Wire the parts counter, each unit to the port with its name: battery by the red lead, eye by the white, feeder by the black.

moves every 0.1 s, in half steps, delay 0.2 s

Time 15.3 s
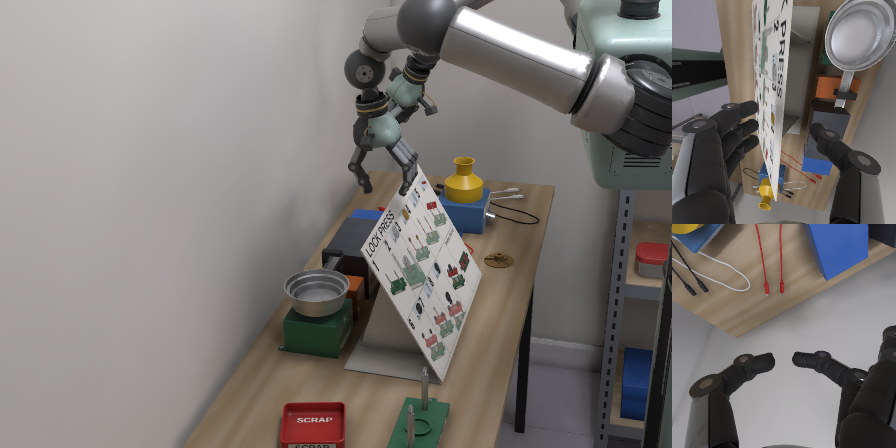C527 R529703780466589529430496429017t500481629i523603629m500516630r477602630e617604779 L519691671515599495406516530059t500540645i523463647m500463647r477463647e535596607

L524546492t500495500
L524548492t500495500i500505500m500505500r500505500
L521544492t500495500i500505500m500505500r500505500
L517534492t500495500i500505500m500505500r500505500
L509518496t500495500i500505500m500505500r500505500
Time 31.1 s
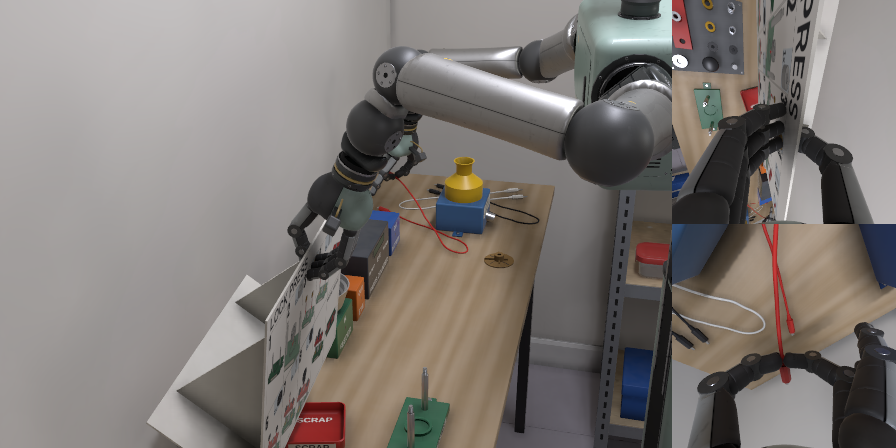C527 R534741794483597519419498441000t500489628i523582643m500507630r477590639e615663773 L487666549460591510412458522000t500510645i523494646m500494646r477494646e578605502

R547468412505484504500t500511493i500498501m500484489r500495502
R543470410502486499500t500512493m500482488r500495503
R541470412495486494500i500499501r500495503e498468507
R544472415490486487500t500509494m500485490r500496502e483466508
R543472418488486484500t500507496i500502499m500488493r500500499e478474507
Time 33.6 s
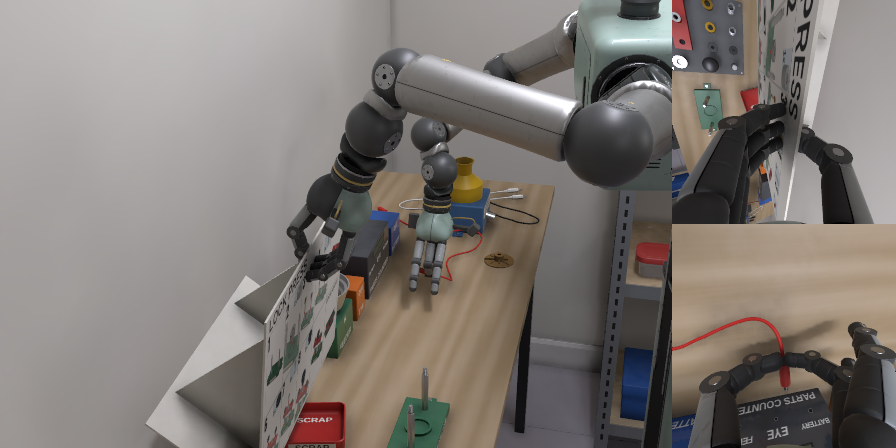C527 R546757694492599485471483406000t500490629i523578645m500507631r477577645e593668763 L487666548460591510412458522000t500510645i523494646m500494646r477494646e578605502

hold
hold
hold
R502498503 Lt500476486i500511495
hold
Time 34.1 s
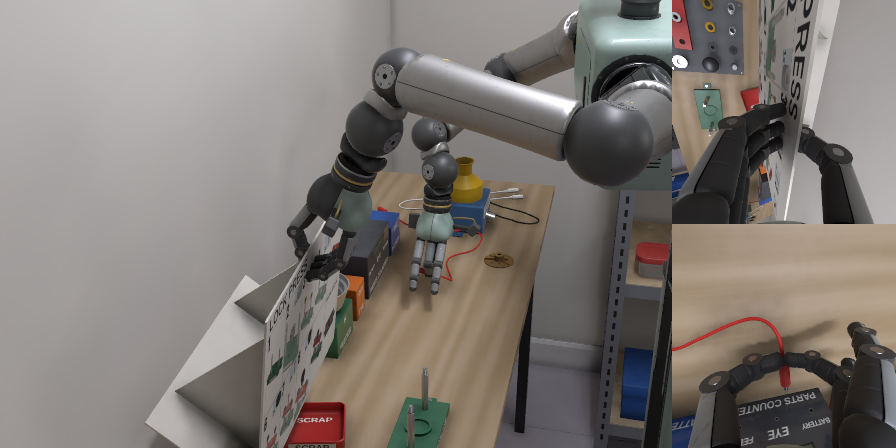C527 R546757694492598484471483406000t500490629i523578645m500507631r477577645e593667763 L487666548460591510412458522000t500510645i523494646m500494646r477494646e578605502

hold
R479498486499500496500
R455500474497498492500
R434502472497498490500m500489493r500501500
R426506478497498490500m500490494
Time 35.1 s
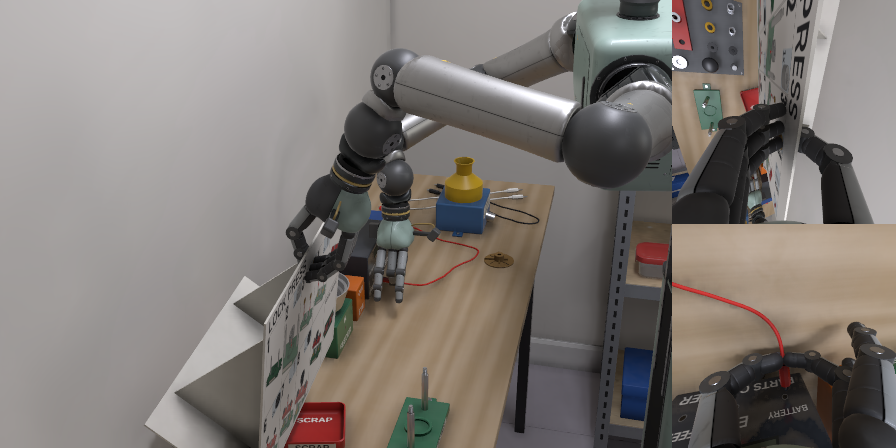C527 R526759689500598482471483406000t500490629i523578645m500507631r477578645e578670752 L487666548460591510412459522000t500510645i523494646m500494646r477494646e578605502

hold
hold
R502496503
R505494506500502500500
R502494506
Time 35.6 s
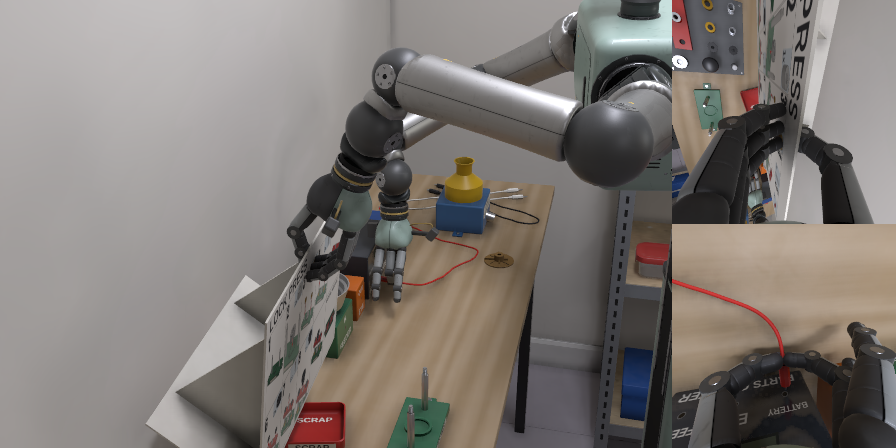C527 R526759690500598482471483406000t500490629i523578645m500507631r477578645e578670751 L487666548460591510412458522000t500510645i523494646m500494646r477494646e578605502

R500496503
R497500502
R494502502
R494504502
R497504502
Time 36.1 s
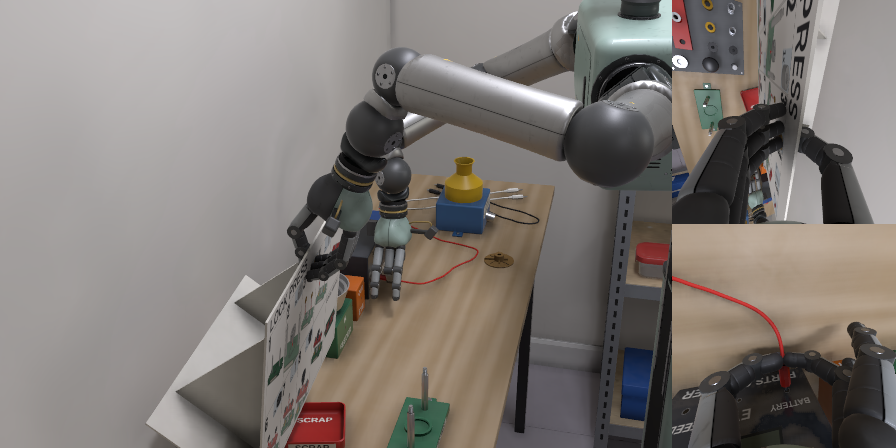C527 R526758691500598482470483406000t500490629i523578645m500507631r477578645e578669752 L487666548460591510412458522000t500510645i523494646m500494646r477494646e578605502

R497502502
R495500504
R494498505
R494496505m500489493
R494494505t500508495m500487492
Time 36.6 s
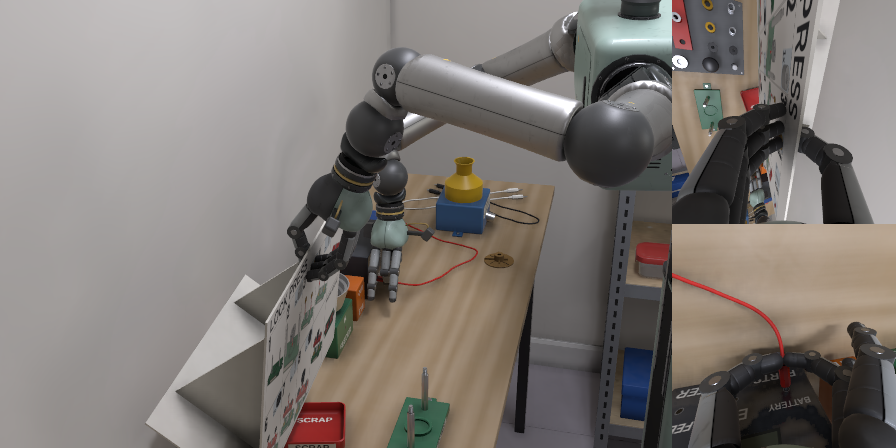C527 R524759691500598482471483406000t500490629i523578645m500507631r477578645e577669751 L487666548460591510412458522000t500510645i523494646m500494646r477494646e578605502

Rt500509494m500486490
Rt500510494m500484489
Rt500511492m500482487
Rt500512492m500480486
R491494504501502504500
R486492505500502507500
R483490508502502509500t500513491
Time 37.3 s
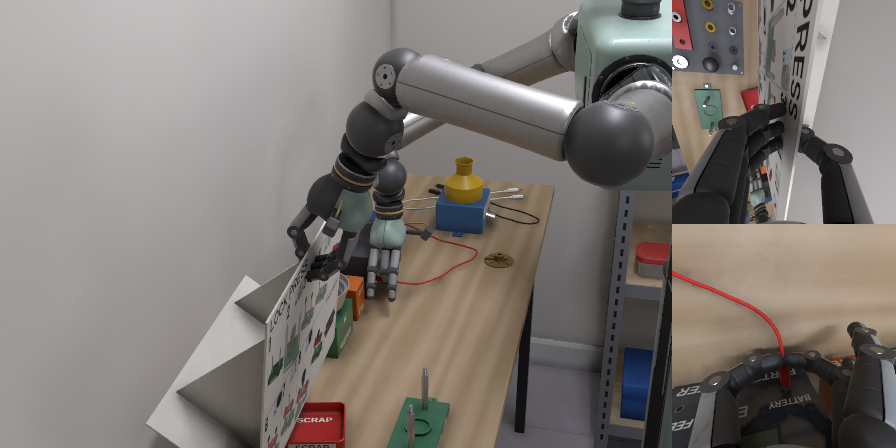C527 R524759691500598482471483406000t500490629i523578645m500507631r477578645e576669750 L487666548460591510412458522000t500510645i523494646m500494646r477494646e578605502

R482488509503502510500
R482490509503502510500
R477490510503504510500
R473490510503504510500
R467492512504504512500
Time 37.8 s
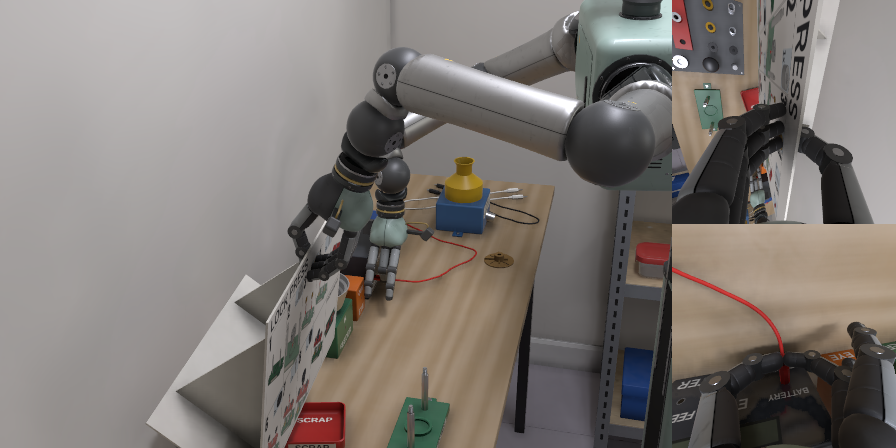C527 R522758692494599484471483406000t500490629i523578645m500507631r477578645e578669752 L487666548460591510412458522000t500510645i523494646m500494646r477494646e577605502

R464490515502504513500
R459490516502504513500
R455488516502504513500
R449488518502506513500
hold
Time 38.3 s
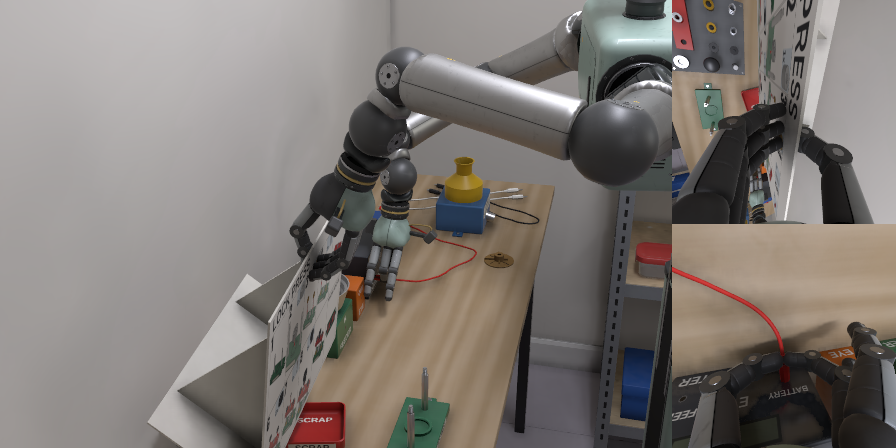C527 R522758692488598486472483406000t500490630i523578645m500507631r477578645e579669753 L488666548459591510412458522000t500510645i523494646m500494646r477494646e577605502

hold
hold
R461490514e492488503
R474492512
R486494508
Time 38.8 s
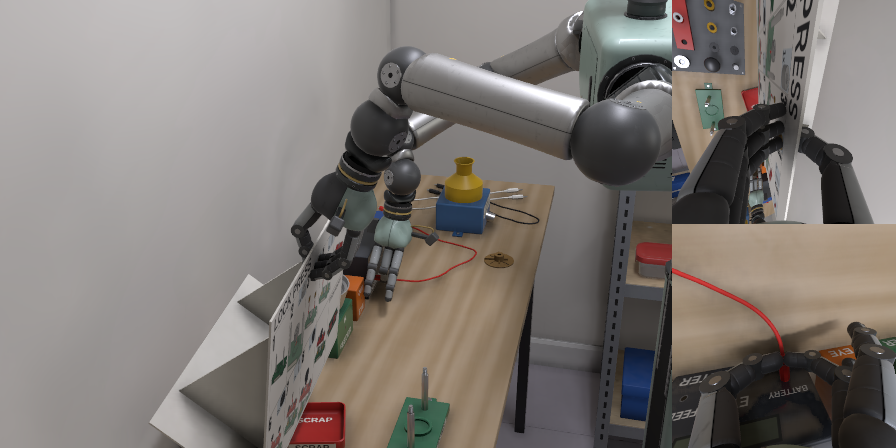C527 R522758692485598487471483406000t500490629i523578645m500507631r477578645e580670753 L488666548459591510412458522000t500510645i523494646m500494646r477494646e577605502

R494496505
R500498503
R504498502
hold
R504496502501500502500
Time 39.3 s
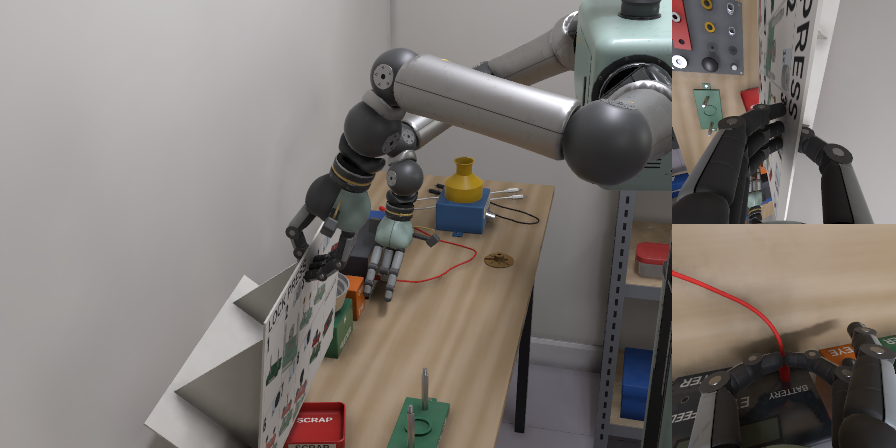C527 R522758691483598488470483406000t500490630i523578645m500507632r477578645e581669755 L486666548460591510412459522000t500510645i523494646m500494646r477494646e577605502

Rt500510493i500499500m500484489r500499500
Rt500509494m500486491
Rm500485490
R504498502t500505496i500507497m500491493r500507497
R501500502t500498498i500514493m500502497r500514493
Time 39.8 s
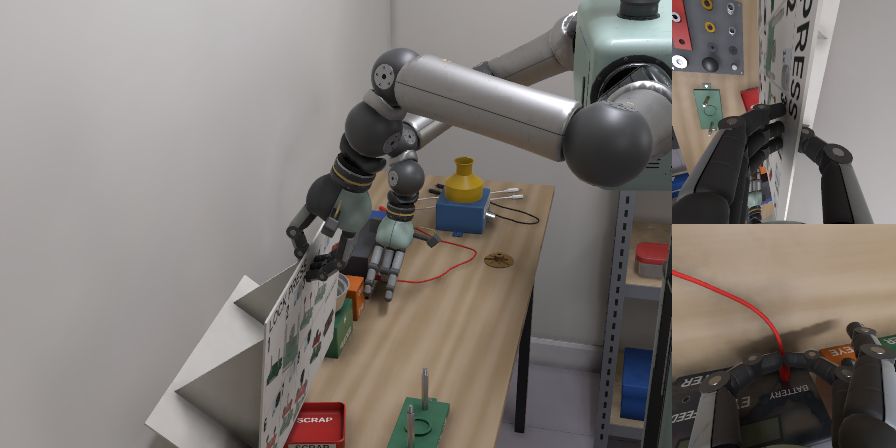C527 R522758692482598488470483406000t500490630i523577646m500507632r477577645e582669755 L487666548460591510412458522000t500510645i523494646m500494646r477494646e578605502

Rt500492500i500519489m500509498r500521487
Rt500491500m500510499r500517488
Ri500512491r500512490
Rt500497500i500509493m500504501r500507494
Rr500504497
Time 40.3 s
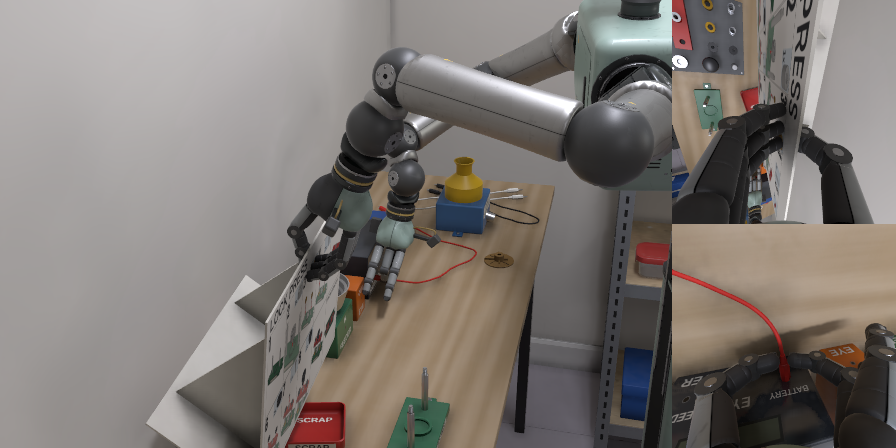C527 R522758692482598488470483406011t500485629i523594636m500513630r477596635e582669755 L487666548460591510412458522000t500510645i523494646m500494646r477494646e578605502

R504494502
R516470498502502509500 Lt500475485m500512495r500512495
R528444497506504518500
R540428510510506520500
R546426531510508517500
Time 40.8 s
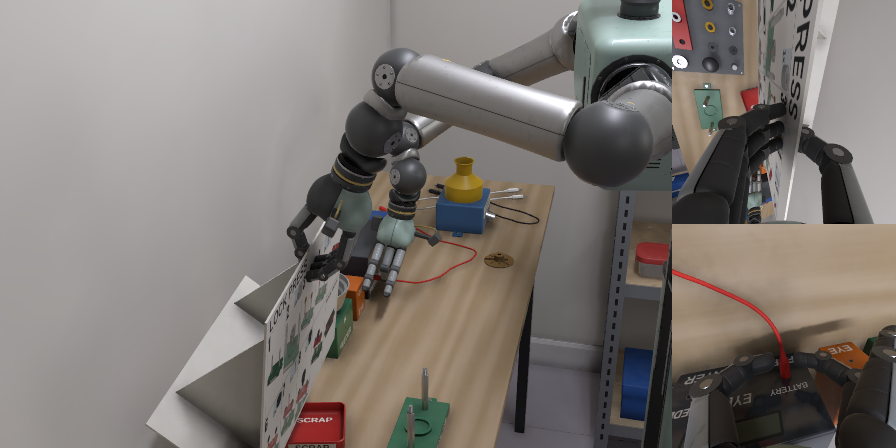C527 R523756691479597489470483406018t500481629i523602630m500517631r477603629e583669756 L487666548460591510412459522000t500510645i523494646m500494646r477494646e578605502

R543440560510512513500
R538460584511514504500
R535470594509512498500
R534470595509512498500
R535470594509514498500
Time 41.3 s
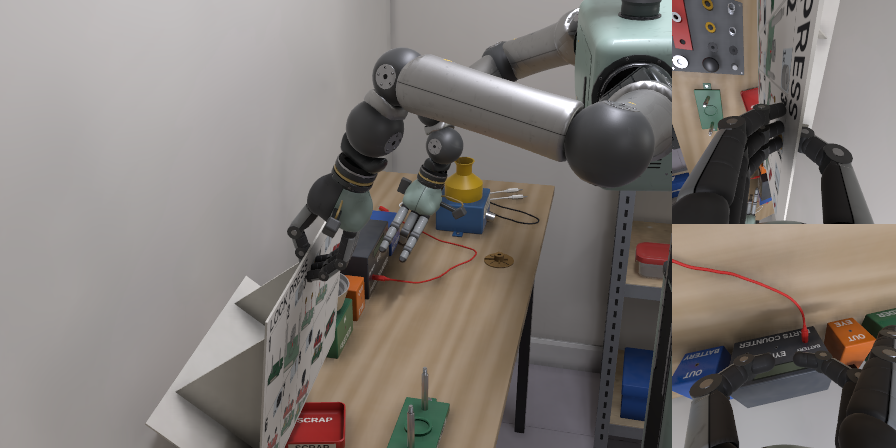C527 R533739703466594501464487408018t500481629i523602630m500517631r477603629e593661767 L487666548460591510412458522000t500510645i523494646m500494646r477494646e578605502

R535470594509514498500
R534472592509512498500
R534472595509512498500
R525478596506512498500
R514486599506512498500
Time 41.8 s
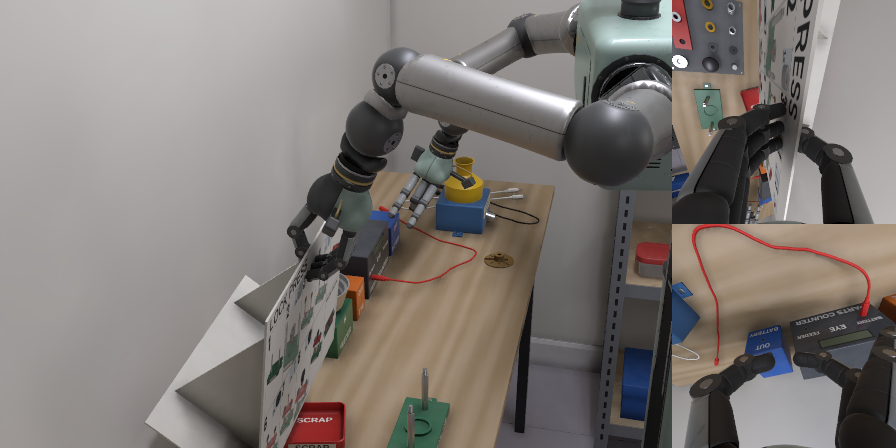C527 R542731729468594512453495412018t500481629i523602630m500517631r477603629e609648778 L487666549460591510412458522000t500510645i523494646m500494646r477494646e578605502

R500498600506512501500
R487508600506512501500
R481512602504512502500
R482512599502510503500
R484512602502510503500
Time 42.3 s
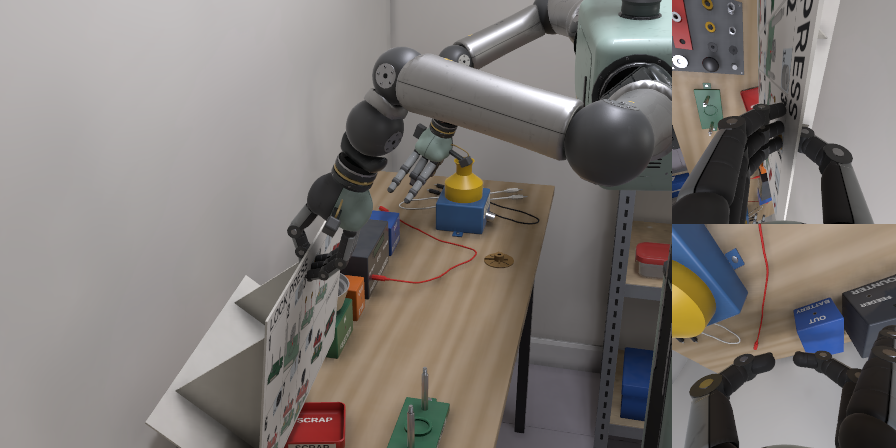C527 R544729757471593522443501418018t500481629i523602630m500517631r477603629e623637782 L487666549460591510412458522000t500510645i523494646m500494646r477494646e577605502

R482514599502510503500
R480522593501510504500
R474534585501510504500
R464558559501510504500e462532493
R459574528501510504500
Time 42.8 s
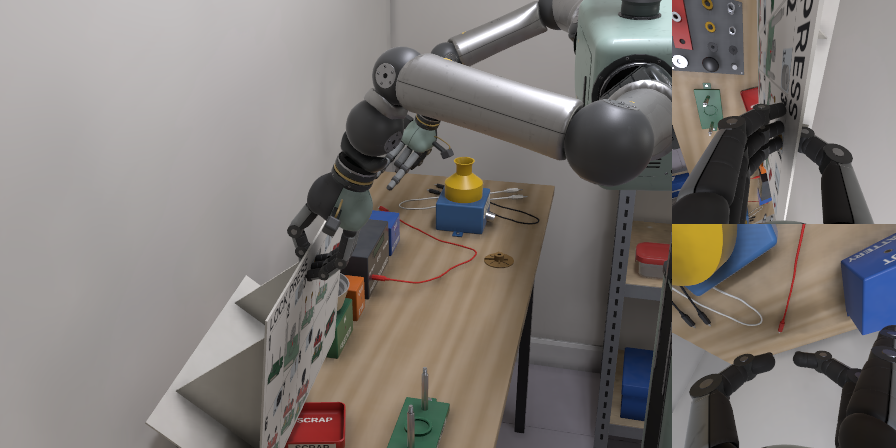C527 R538734784471592526435501424018t500481629i523602630m500517631r477603629e625635782 L487666549460591510412458522000t500510645i523494646m500494646r477494646e577605502

R463568510502508503500
R476554501502506503500
R489528498
hold
hold
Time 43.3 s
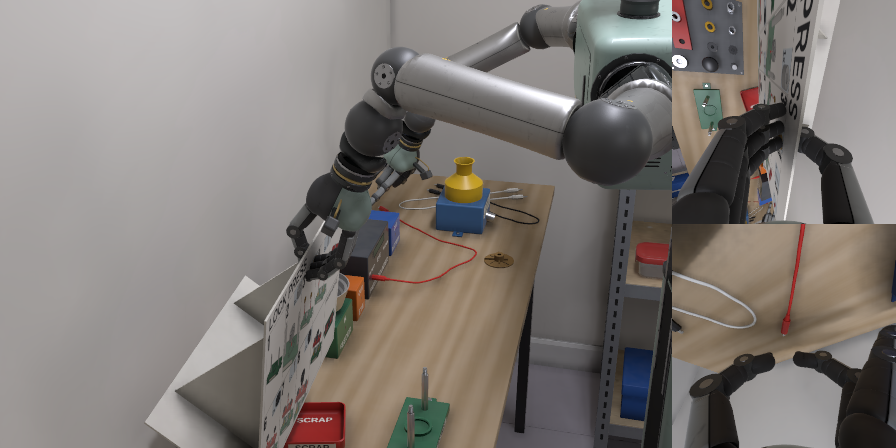C527 R529751794471591529429500430018t500481629i523602630m500517631r477603629e615646779 L487666549460591510412459522000t500510645i523494646m500494646r477494646e577605502

hold
hold
hold
R500498497
R500498497
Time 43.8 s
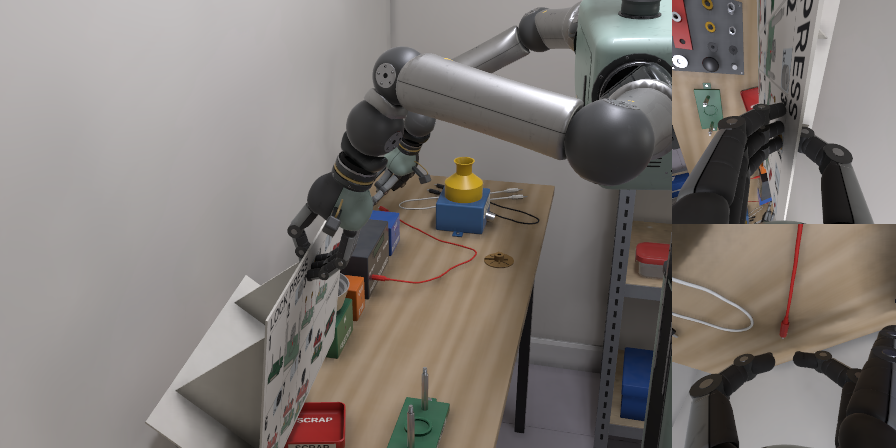C527 R529752794470591529429499430018t500481629i523602630m500517631r477603629e615646779 L487666549460591510412458522000t500510645i523494646m500494646r477494646e578605502

R500498497
hold
hold
hold
R500506500494504495500
R500514500486510488500
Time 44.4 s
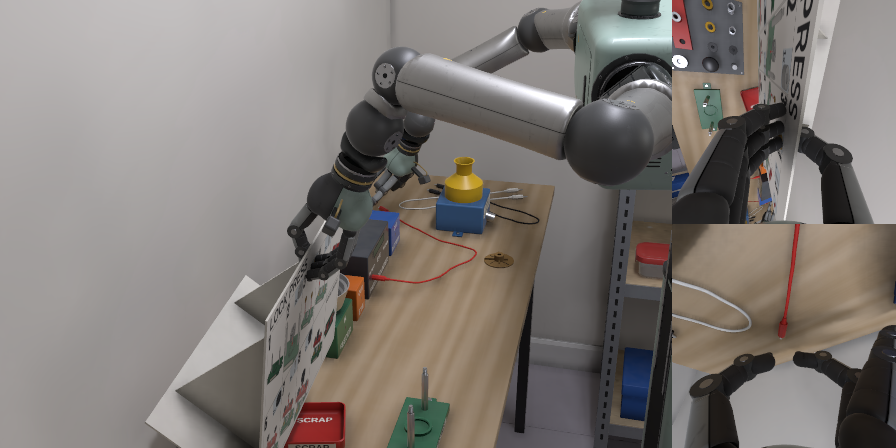C527 R528752793470591529429499430018t500481629i523602630m500517631r477603629e614647779 L487666549460591510412458522000t500510645i523494646m500494646r477494646e578605502

R500520500482516483500
R500524500480518483500
R497526500477518482500
R499526498478516481500
R500536497485512486500
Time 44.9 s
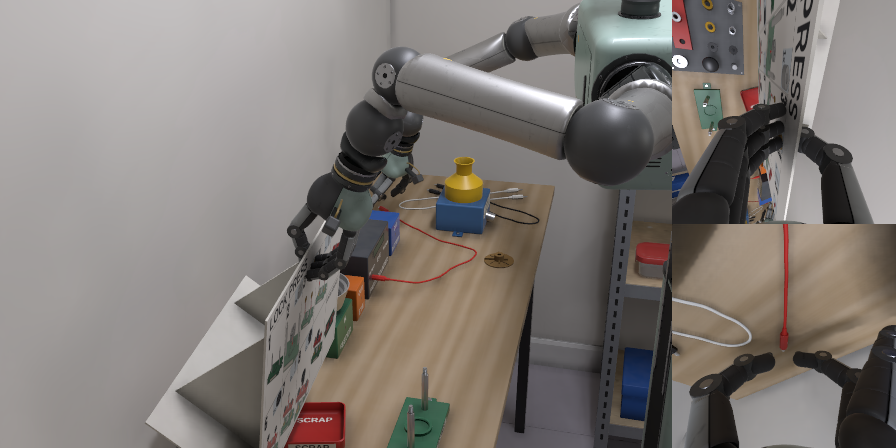C527 R528757793483597520422499438018t500481629i523602630m500517631r477603629e606651776 L487666549460591510412458522000t500510645i523494646m500494646r477494646e578605502

R502544499494506495500
R503536500499502498500
R503520500
R503508500
Ri500499501
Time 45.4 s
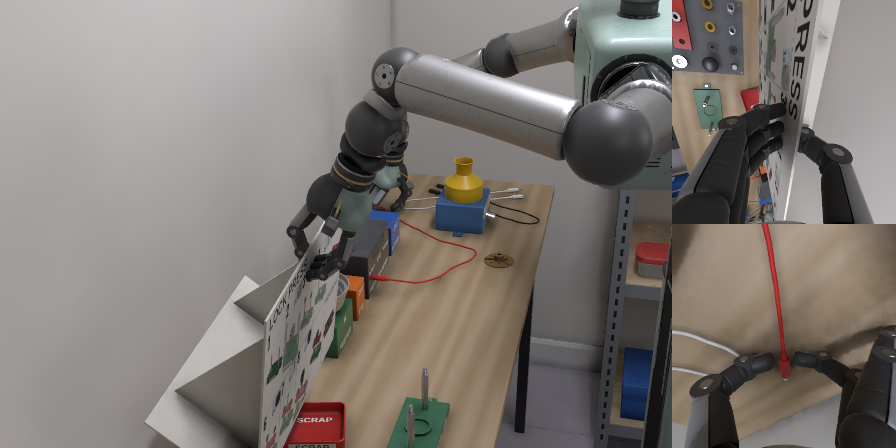C527 R528767793494599509416500445018t500481629i523602630m500517631r477603629e594658769 L487666549460591510412458522000t500510645i523494646m500494646r477494646e578605501

hold
hold
R503500498t500501501i500501499m500499501 Li500510496m500512494r500512494
R505496496t500504501m500495501
R505496496m500495500
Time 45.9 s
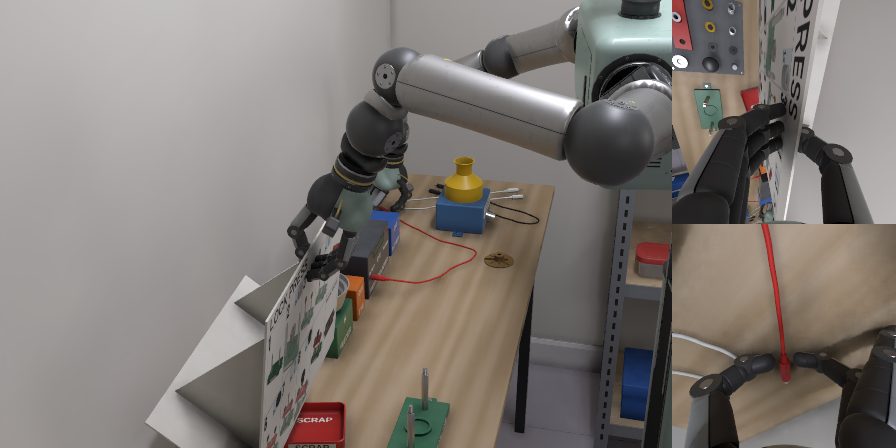C527 R528768793494599509416500446018t500482628i523602630m500517630r477603629e594659768 L487666549460591510412458522000t500510645i523494646m500494646r477494646e578605502

Rt500504500m500495500
R503500500t500504500m500495500
Rm500495500
Rt500503500m500495500
Rt500499500m500499500
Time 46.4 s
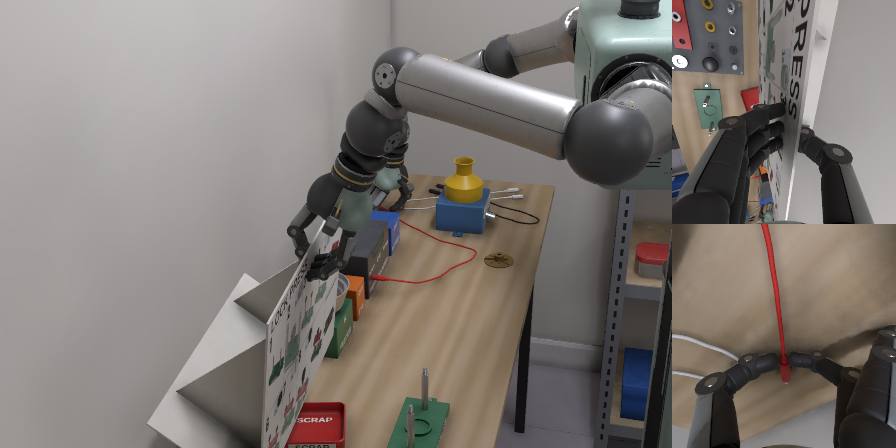C527 R528767792494599509416500445007t500486629i523602630m500511631r477603629e594658769 L487666549460591510412458522000t500510645i523493646m500494646r477494646e578605502

Rt500501499i500500499m500497498r500498502
Rt500502498i500497503m500495497r500494505
Ri500494505m500496497
Rt500503499i500493506m500495498r500494505
R504496499t500503499i500492506m500495498r500494505
